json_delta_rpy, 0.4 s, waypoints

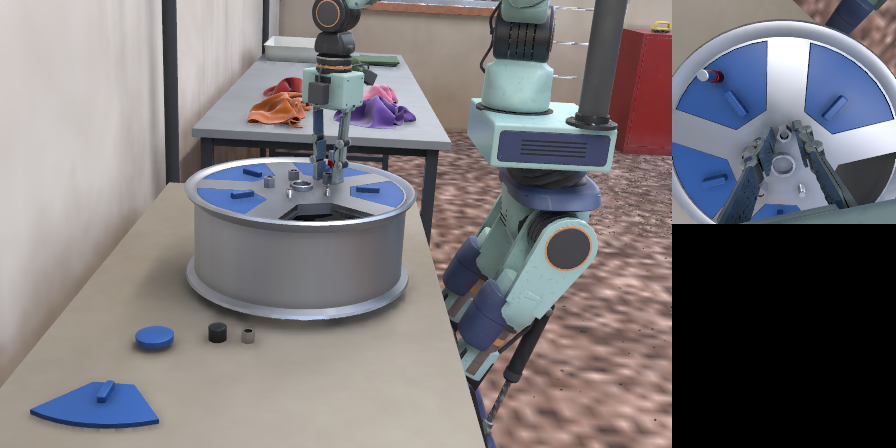R 389 144 208, 0 -1 -100, -80 60 -1, 30. Base. Camera 380 1481 567, -1 -94 -33, -100 -1 5

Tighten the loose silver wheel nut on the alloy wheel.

{"arm": {"position": {"x": -0.4, "y": 0.3, "z": 0.9}, "rotation": {"roll": 0.3, "pitch": 0.6, "yaw": 51.8}}, "base": {"forward": 0.0, "left": 0.2, "turn_left": 0.0}}
